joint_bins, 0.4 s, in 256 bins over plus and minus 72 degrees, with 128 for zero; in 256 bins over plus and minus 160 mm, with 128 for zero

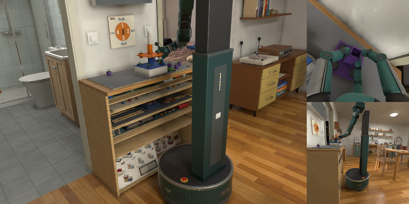R joints 39 23 56 65 -92 9, 574 -147 895, 82 20 -53, 24 -97 0, 26, tips 0 -30 154, 15 8 155, -14 8 154. Torso joints 769. Base. Camera -976 1150 1307, 72 -59 -37, -65 -76 -4

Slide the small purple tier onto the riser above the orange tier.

128 126 136 128 125 134 18 128 129 128 128 128 128 128 128 128 128 128 128 128
